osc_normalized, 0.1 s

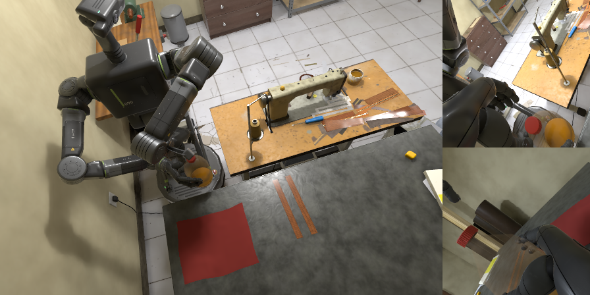R 410 165 168, 10 99 7, 99 -10 3, 91, tips 15 -8 123, 21 100 126, 4 96 126, -13 96 123, -28 98 106. L 409 167 319, 0 0 -100, 84 -54 0, 62, tips 15 -8 124, 21 -85 125, 4 -85 125, -12 -86 122, -27 -88 109. Camera 862 274 1039, -51 1 -86, 25 96 -14

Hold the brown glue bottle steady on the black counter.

[-0.002, -0.002, 0.004, 0.000, 0.000, 0.000, -0.57, 0.000, 0.000, 0.000, 0.000, 0.000, 0.000, 0.000, 0.000, 0.000, 0.000, 0.000, 0.000, 0.000, 0.000, 0.000, -0.003, -0.004, -0.005, -0.002, 0.002, -0.014, -0.30, 0.000, 0.000, 0.000, 0.000, 0.000, 0.000, 0.000, 0.000, 0.000, 0.000, 0.000, 0.000, 0.000, 0.000, 0.000]
